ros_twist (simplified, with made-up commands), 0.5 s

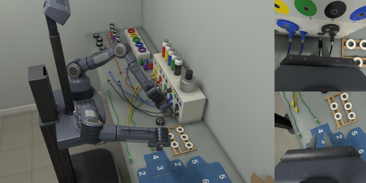R 385 -455 159, 13 45 -88, 96 -28 0, 24. L 590 -133 58, 56 -1 -83, -2 -100 0, 12. Base. Camera 19 -1293 1301, 22 73 -65, 96 -29 0

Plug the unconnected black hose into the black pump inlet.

right_twist: {linear: {x: -0.001, y: 0.001, z: 0.001}, angular: {x: 0.00, y: 0.00, z: 0.00}}
right_gripper: {position: 0.024}
left_twist: {linear: {x: 0.047, y: -0.001, z: 0.003}, angular: {x: 0.00, y: -0.01, z: 0.02}}
left_gripper: {position: 0.000}
cmd_vel: {linear: {x: 0.000, y: 0.000}, angular: {z: 0.000}}
